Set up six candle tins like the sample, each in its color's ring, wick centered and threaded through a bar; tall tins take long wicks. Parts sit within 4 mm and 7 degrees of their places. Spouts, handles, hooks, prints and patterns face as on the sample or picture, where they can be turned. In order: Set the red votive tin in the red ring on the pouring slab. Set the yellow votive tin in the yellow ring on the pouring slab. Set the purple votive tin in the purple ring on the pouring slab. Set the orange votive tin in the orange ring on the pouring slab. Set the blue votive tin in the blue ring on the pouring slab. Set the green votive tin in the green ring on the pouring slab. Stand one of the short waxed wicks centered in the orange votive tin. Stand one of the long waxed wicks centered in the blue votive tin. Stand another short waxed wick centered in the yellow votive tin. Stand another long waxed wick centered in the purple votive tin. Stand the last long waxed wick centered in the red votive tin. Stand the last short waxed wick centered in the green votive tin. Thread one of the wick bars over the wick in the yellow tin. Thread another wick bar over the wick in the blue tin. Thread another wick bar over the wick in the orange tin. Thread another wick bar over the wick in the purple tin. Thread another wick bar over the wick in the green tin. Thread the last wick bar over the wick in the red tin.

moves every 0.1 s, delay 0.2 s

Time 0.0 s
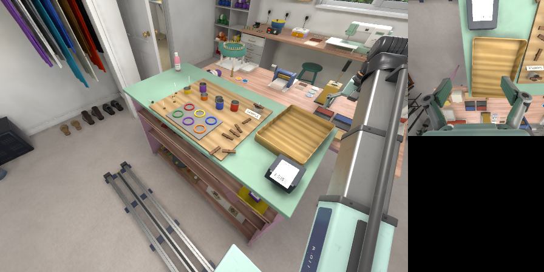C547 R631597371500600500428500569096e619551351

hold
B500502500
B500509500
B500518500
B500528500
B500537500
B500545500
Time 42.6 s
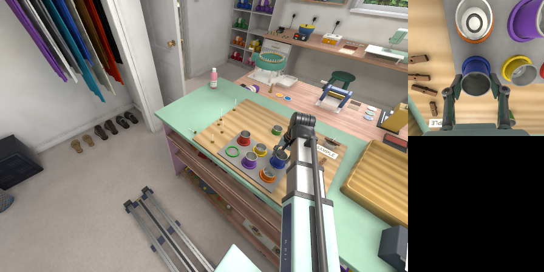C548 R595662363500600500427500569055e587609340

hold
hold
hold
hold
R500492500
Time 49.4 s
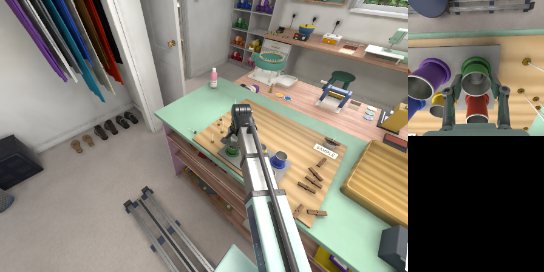C548 R539665381500600500427500569055e540610356

R501503500
R501506500
R500508500
R500509500
R500508500
R500507500
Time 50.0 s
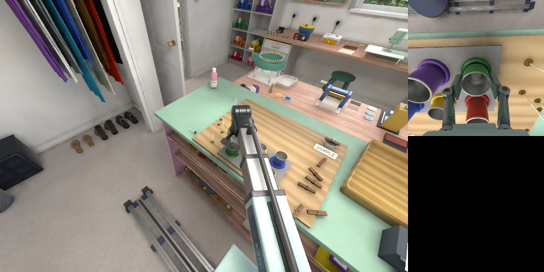C548 R539666381500600500427500569055e541612356

R500505500
R500503500500500500520
hold
hold
hold
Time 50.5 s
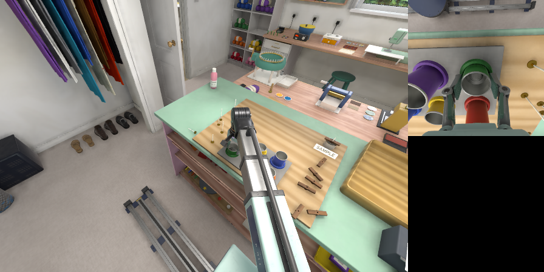C548 R539669381500600500427500569055e540614356

hold
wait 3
R500492500
R499483501
R495469504
R488460509
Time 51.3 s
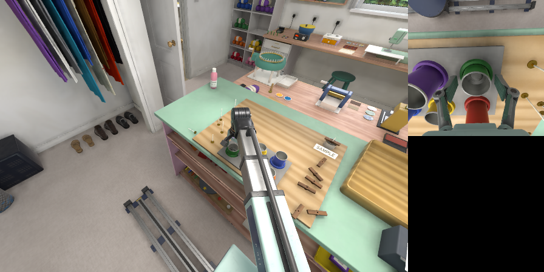C548 R539668381500600500427500569075e540614356

R475462518
R462470528
R452480535
R447487539500500500460
R449492537500500500460
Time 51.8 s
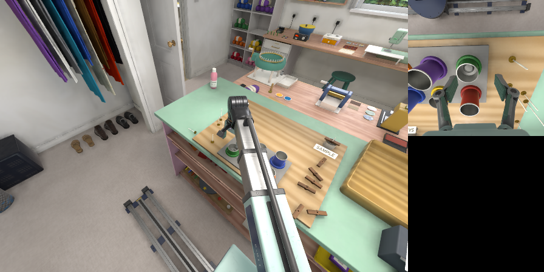C548 R533656385500600500427500569075e535603361

R455497532500500500460
R468504523500500500467
R482509513
R492509506
R497506502
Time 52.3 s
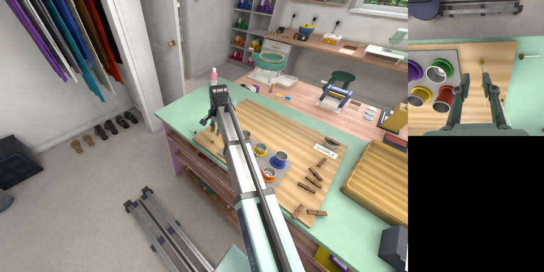C548 R515653398501600499427501569028e519600375

hold
hold
hold
R500505500
R500511500
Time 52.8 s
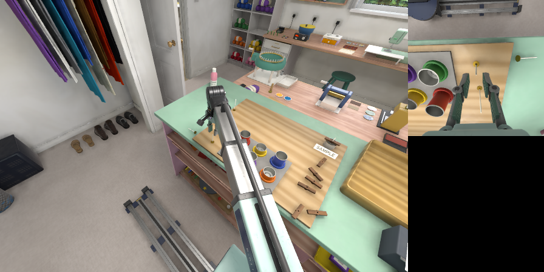C548 R513655400500600500427501569028e517602376

R500517500
R500519500
R500517500
R500513500
R500508500
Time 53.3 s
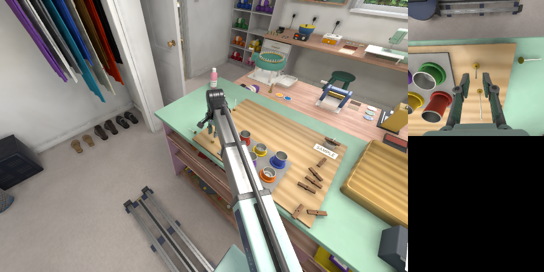C548 R513660400500600500427501569028e517605376

hold
hold
R500500500500500500472
R500500500
hold
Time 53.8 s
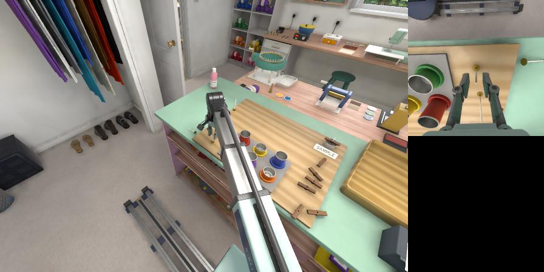C548 R513662400500600500427501569028e517608376

hold
hold
hold
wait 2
R500491500
R502482499
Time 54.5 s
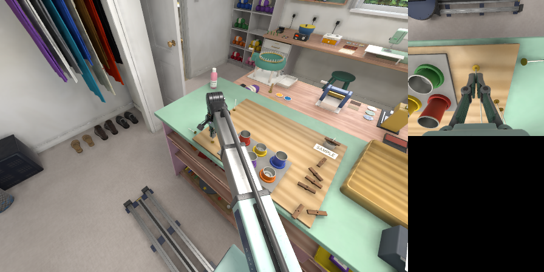C548 R513662400500600500427501569002e517608376

R509469493
R519462484
R531462473
R540467464
R547474459
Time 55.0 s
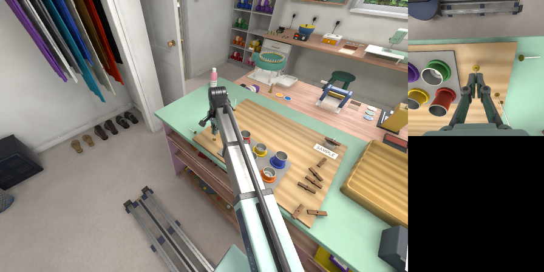C548 R516653397500600500427500569002e519602374

R550479456500500500500
R552482455
R552485454
R553487454
R553489453
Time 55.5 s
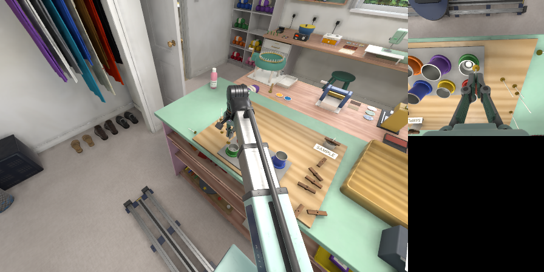C548 R534643381500600500427500569002e535593359

R553491453
R554493453
R554497453
R554502453
R552510455
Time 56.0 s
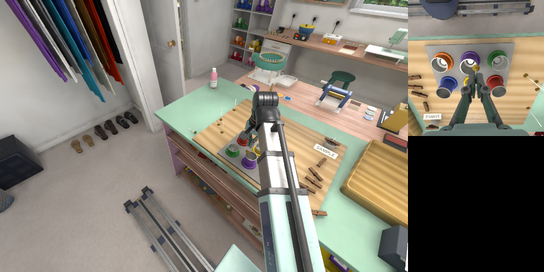C548 R555639363500600500427500569002e552590341

R549519457
R539529466
R528537475
R516536486
R508529493
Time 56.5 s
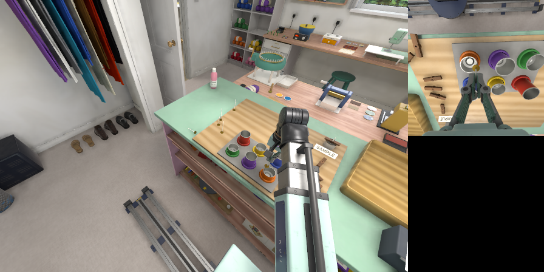C548 R574646347500600500427500569002e568594325

R503518497
R501509499
hold
hold
hold
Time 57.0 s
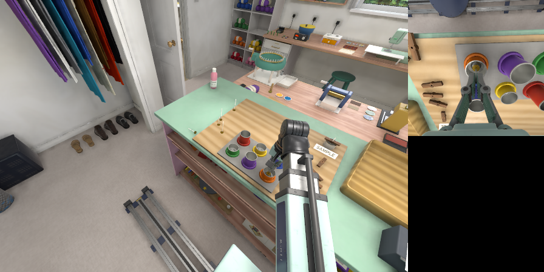C548 R577655345500600500427500569002e571603321

R500503500
R500507501
R500510501
R500510501
R500509500
R500507500
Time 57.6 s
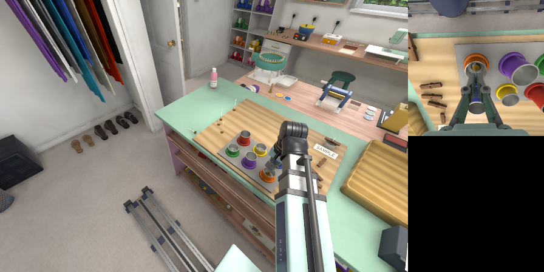C548 R577657345500600500427500569002e571604321

R500505500
R500503500500500500522
hold
hold
hold
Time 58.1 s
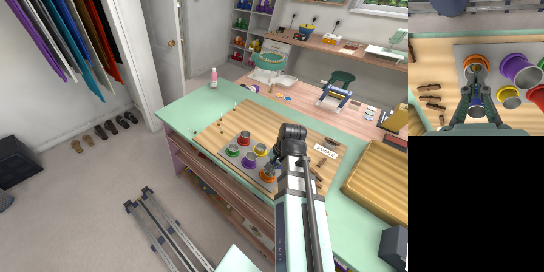C548 R577659345500600500427500569002e571607321

hold
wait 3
R500491500
R499481501
R496467505
R492458513
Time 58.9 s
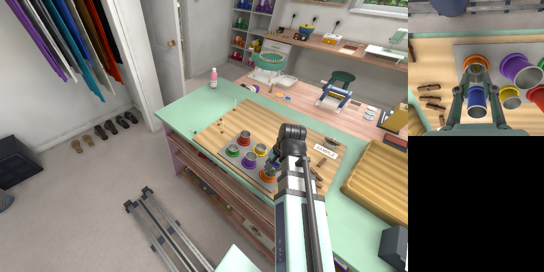C548 R577659345500600500427500569028e571606321

R483459527
R474467541
R466477551
R463485557
R461490559
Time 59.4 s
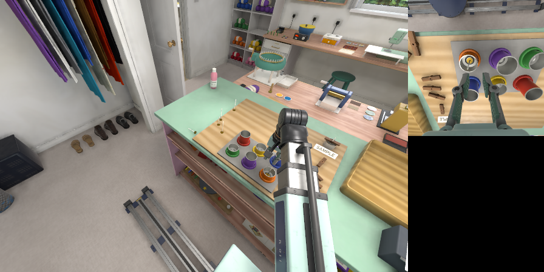C548 R573645351500600500427500569028e568595328

R461494560
R460497560
R460498560
R460500561
R461501561
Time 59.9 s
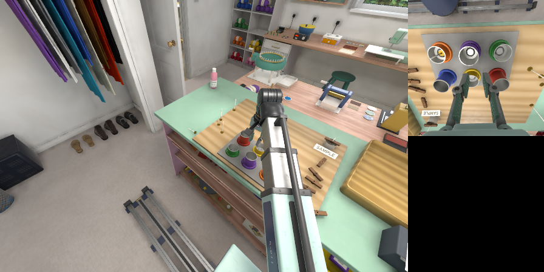C548 R558641374501600500427501569028e556590350

R461502561
R461503560
R461504560
R461507559
R464511555
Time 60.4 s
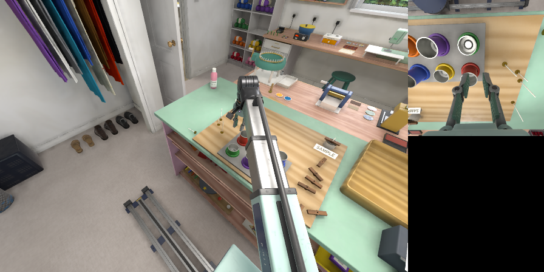C548 R543641397501600500427501569028e543590373

R469515547
R479517533
R488518519
R494514508
hold
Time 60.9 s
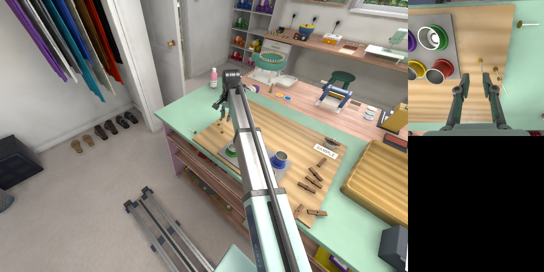C548 R530645418501600500427501569028e532593393

hold
R500501500
hold
hold
R500505500
R500511500
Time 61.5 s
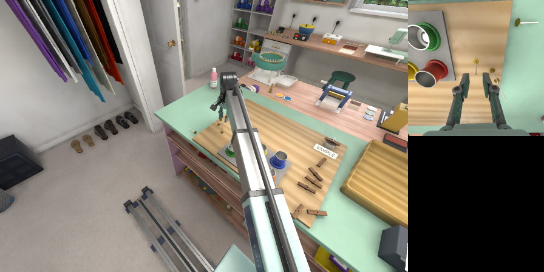C548 R528649420500600500427500569028e530596395

R500517500
R500519500
R500517500
R500513500
hold
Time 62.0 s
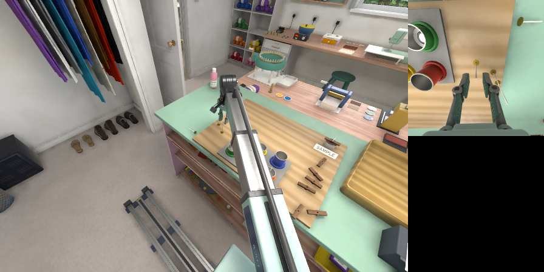C548 R528653420500600500427500569028e530600395

R500504500
hold
R500501500500500500472
hold
hold
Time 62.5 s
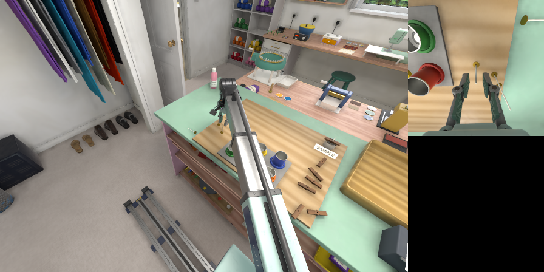C548 R528656420500600500427500569028e530603395

hold
hold
hold
hold
hold
